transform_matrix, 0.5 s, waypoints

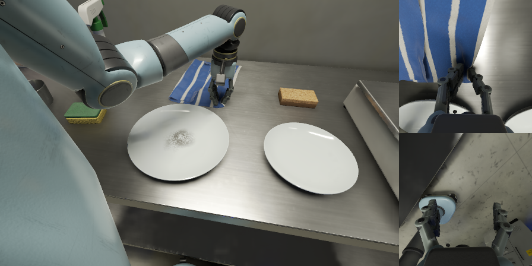R 485 -407 888, 0 0 -100, 0 -100 0, 104. L 460 432 909, -1 0 -100, 67 -75 -1, 14. Camera 116 64 1289, 39 55 -73, 82 -58 0
right matrix: 1.000 0.000 0.000 0.485 0.000 -1.000 0.001 -0.407 0.000 -0.001 -1.000 0.888; gripper: 0.104
left matrix: 0.746 0.666 -0.006 0.460 0.666 -0.746 0.005 0.432 -0.001 -0.007 -1.000 0.909; gripper: 0.014

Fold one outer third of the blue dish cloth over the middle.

right matrix: 1.000 0.001 -0.001 0.486 0.001 -1.000 -0.001 -0.406 -0.001 0.001 -1.000 0.889
left matrix: 0.744 0.668 -0.006 0.452 0.668 -0.744 0.002 0.439 -0.003 -0.005 -1.000 0.901; gripper: 0.004
